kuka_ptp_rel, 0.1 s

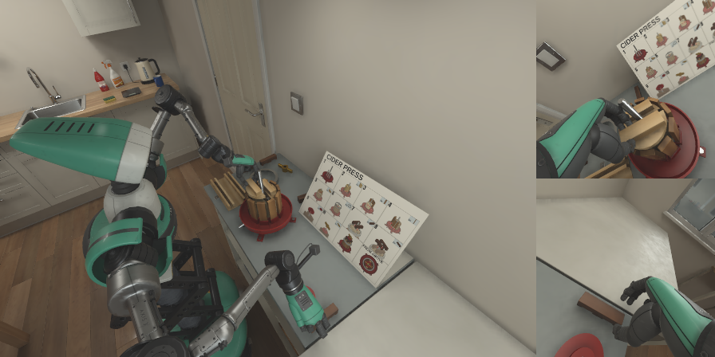R joints 120 80 -123 117 -127 91 -59, 456 -436 62, 8 2 -100, 18 -98 0, 44, tips 15 17 124, 24 76 125, 6 77 125, -10 40 66, -21 39 59. L joints 143 35 -114 127 82 -74 103, 439 52 216, 2 -7 -100, -98 -20 -1, 18, tips 15 -30 124, 24 -63 125, 6 -63 125, -10 -43 56, -22 -42 51. Torso joints 220. Base. Camera 318 -680 831, 20 74 -64, 93 -35 -11

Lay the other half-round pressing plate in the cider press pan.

R: GRIP(43.7)
L: PTP_REL {A1 -0.28, A2 -0.10, A3 -0.07, A4 0.04, A5 -0.21, A6 0.09, A7 0.89}
L: GRIP(3.7)
